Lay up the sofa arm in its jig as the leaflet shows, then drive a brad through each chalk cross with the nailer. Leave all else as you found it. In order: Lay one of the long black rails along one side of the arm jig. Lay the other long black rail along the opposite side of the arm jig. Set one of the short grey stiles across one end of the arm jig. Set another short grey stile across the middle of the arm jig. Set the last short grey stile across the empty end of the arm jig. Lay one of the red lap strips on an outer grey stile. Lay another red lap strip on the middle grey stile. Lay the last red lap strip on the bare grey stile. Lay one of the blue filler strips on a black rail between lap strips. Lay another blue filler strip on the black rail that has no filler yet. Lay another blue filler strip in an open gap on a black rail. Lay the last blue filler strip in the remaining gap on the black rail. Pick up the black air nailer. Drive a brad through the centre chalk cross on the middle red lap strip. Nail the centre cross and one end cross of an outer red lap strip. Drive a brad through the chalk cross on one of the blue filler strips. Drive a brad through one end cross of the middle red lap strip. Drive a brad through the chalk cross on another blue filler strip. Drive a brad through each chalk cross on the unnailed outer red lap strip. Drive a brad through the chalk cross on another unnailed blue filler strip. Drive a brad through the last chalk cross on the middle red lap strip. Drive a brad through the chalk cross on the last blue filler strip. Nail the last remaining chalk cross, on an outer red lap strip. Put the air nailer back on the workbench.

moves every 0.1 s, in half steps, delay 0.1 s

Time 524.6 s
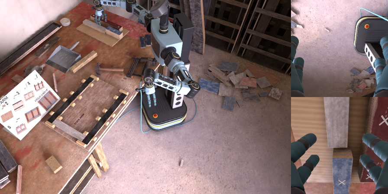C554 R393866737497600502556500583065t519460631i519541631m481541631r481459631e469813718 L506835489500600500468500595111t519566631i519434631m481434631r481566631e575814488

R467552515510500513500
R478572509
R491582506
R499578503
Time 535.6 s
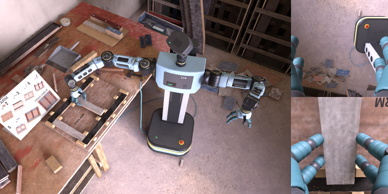C554 R376881513513599491447500415043t518471630i519530631m481530631r481471631e434811555 L647835440500600500403500523111t519566631i519434631m481434631r481566631e683814498

R496524505
R492514507
R494508508502500501500
R496508505502500504500
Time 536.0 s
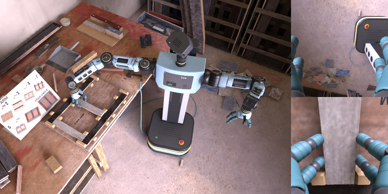C554 R375885514513599491447500415043t518471630i519530631m481530631r481471631e434812553 L647835440500600500403500523111t519566631i519434631m481434631r481566631e683814498

R500510503504500505500
R504512501504500505500t500525492i499459480m499459480r499538483
R504510501502500504500t500509498i500485496m500485496r500514496
R506506499t500499500i500501500m500501500r500499500
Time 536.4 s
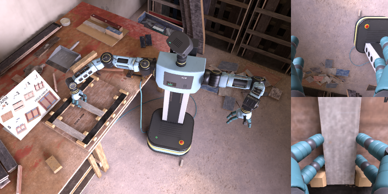C554 R375887514510599493447500415044t518471630i519531631m481531631r481471631e434812553 L647835440500600500403500523111t519566631i519434631m481434631r481566631e683814498

Rt500497500i500503500m500503500r500497500
R504500501500500500500t500495500i500504500m500504500r500495500
Rt500491500i500508500m500508500r500489500
Rm500509500r500488500
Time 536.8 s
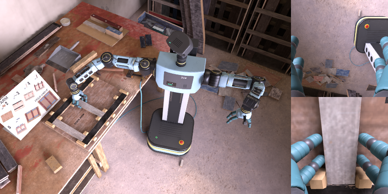C554 R376887513510599494447500415055t518465630i519536631m481535631r481467630e434811554 L647835440500600500403500523111t519566631i519434631m481434631r481566631e683814498

Ri500504500m500509500r500489500
R502500501r500492500
R502494501t500500501r500495501
R502480501500500503500
